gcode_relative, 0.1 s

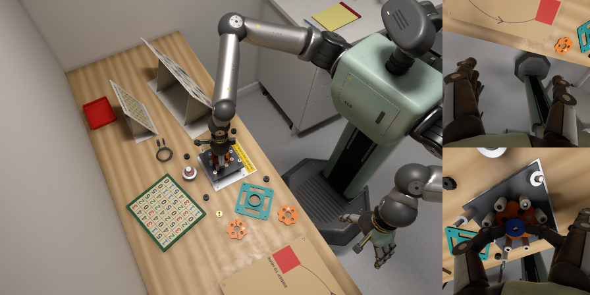R 535 -273 79, 0 -2 -100, -53 -85 2, 29, tips 0 -26 129, 23 102 130, 0 21 131, -23 103 128. L 440 282 276, 0 0 -100, 0 -100 0, 126, tips 0 76 145, 23 -74 147, 0 -74 147, -23 -74 147. Base. Camera 887 263 1222, -29 -43 -86, -80 60 -4

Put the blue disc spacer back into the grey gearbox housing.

T1 G91 G1 X0.1 Y0.2 Z-4.5 A0.0 B0.0 C0.0 S14.6
